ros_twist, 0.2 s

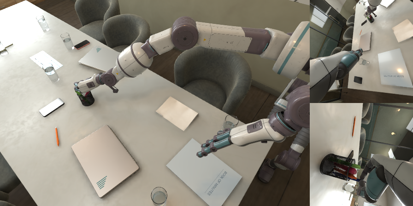R 704 -1085 139, -9 -91 -39, 99 -12 5, 0, tips 25 44 134, 28 67 136, 9 55 84. L 669 -145 371, 18 28 -94, -49 86 17, 35, tips 72 -128 91, 37 -177 120, 7 -189 126. Camera 1015 -172 978, -44 -43 -78, -65 75 -5

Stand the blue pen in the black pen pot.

right_twist: {linear: {x: 0.002, y: 0.001, z: -0.023}, angular: {x: 0.00, y: 0.00, z: 0.00}}
right_gripper: {position: 0.000}
right_thumb: {thumb_x: 0.000, thumb_y: 0.000, thumb_z: 0.000}
right_index: {index_x: 0.000, index_y: 0.000, index_z: 0.000}
right_middle: {middle_x: 0.000, middle_y: 0.000, middle_z: 0.000}
left_twist: {linear: {x: 0.000, y: 0.000, z: 0.000}, angular: {x: 0.00, y: 0.00, z: 0.00}}
left_gripper: {position: 0.035}
left_thumb: {thumb_x: 0.000, thumb_y: 0.000, thumb_z: 0.000}
left_index: {index_x: 0.000, index_y: 0.000, index_z: 0.000}
left_middle: {middle_x: 0.000, middle_y: 0.000, middle_z: 0.000}
